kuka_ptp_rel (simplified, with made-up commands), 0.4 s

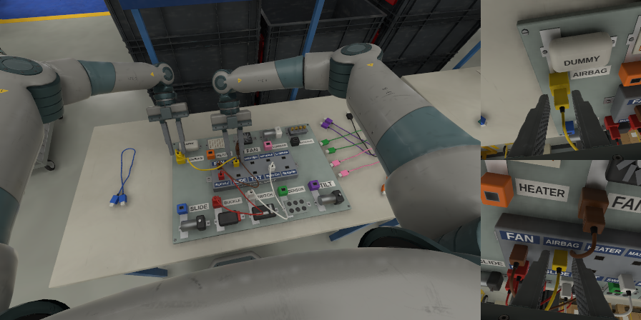R joints 81 19 -103 83 -65 89 61, 497 -69 60, -58 0 -82, 0 -100 0, 33. L joints 87 15 -119 61 -52 92 38, 577 135 56, -61 0 -79, 0 -100 0, 33. Torso joints 795. Base. Head -11 57. Camera 125 -13 644, 53 -10 -84, -19 -98 0

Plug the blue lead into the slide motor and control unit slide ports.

R: PTP_REL {A1 4.72, A2 1.02, A3 1.74, A4 1.16, A5 2.88, A6 2.21, A7 2.71}
L: PTP_REL {A1 5.01, A2 1.51, A3 0.73, A4 6.68, A5 -0.86, A6 0.81, A7 1.27}
L: GRIP(35.7)
